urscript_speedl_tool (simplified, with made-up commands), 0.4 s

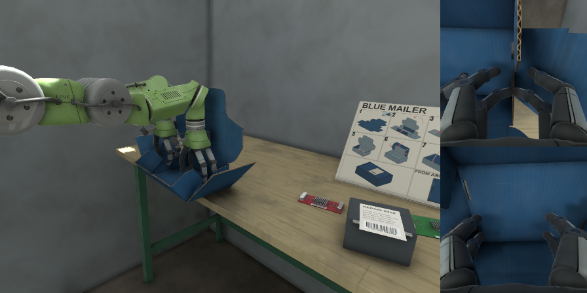R -71 326 803, 2 100 2, -64 0 77, 109, tips 18 -62 147, 18 62 147, -18 63 147, -18 -63 147. L -188 314 912, 7 100 6, -64 -1 77, 44, tips 18 30 146, 18 -30 146, -18 -7 139, -18 7 139. Base. Camera 1165, 0 28 96, 100 -1 0

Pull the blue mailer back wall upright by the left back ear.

right: speedl(in_tool([0.004, -0.002, -0.001, 0.00, 0.00, 0.00]), a=5)
right: rq_move(34)
right: set_thumb([0.000, 0.000, 0.000])
right: set_index([0.000, 0.000, 0.000])
right: set_middle([0.000, 0.000, 0.000])
right: set_ring([0.000, 0.000, 0.000])
left: speedl(in_tool([0.000, 0.000, 0.000, 0.00, 0.00, 0.00]), a=5)
left: rq_move(166)
left: set_thumb([0.000, 0.000, 0.000])
left: set_index([0.000, 0.000, 0.000])
left: set_middle([0.000, 0.000, 0.000])
left: set_ring([0.000, 0.000, 0.000])
set_base([0.000, 0.000, 0.000])
